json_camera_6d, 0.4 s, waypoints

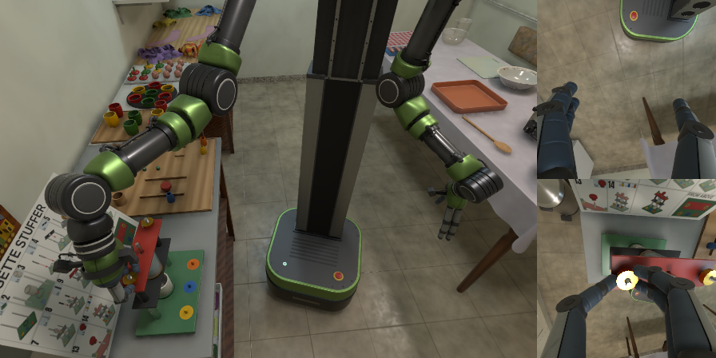R -293 209 618, -3 56 83, -24 -81 54, 20, tips 0 -20 145, 12 17 146, -12 17 147. L 574 128 973, 2 71 70, 25 -68 69, 126, tips 0 75 145, 12 -74 147, -12 -74 147. Base. Camera 809, -2 -71 -70
{"right": {"position": [-0.293, 0.209, 0.618], "rotation": [-0.970, 0.187, -0.156, -0.242, -0.809, 0.536], "gripper": 0.020, "thumb": [0.000, -0.020, 0.145], "index": [0.012, 0.017, 0.146], "middle": [-0.012, 0.017, 0.147]}, "left": {"position": [0.574, 0.128, 0.973], "rotation": [-0.968, -0.166, 0.190, 0.252, -0.684, 0.685], "gripper": 0.126, "thumb": [0.000, 0.075, 0.145], "index": [0.012, -0.074, 0.147], "middle": [-0.012, -0.074, 0.147]}, "base": [0.000, 0.000, 0.000]}

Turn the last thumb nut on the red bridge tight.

{"right": {"position": [-0.293, 0.209, 0.616], "rotation": [-0.951, -0.207, 0.231, 0.301, -0.797, 0.523], "gripper": 0.005, "thumb": [0.000, -0.010, 0.142], "index": [0.012, 0.012, 0.144], "middle": [-0.012, 0.010, 0.145]}, "left": {"position": [0.574, 0.127, 0.973], "rotation": [-0.968, -0.166, 0.190, 0.252, -0.682, 0.686], "gripper": 0.126, "thumb": [0.000, 0.075, 0.145], "index": [0.012, -0.074, 0.147], "middle": [-0.012, -0.074, 0.147]}, "base": [0.000, 0.000, 0.000]}
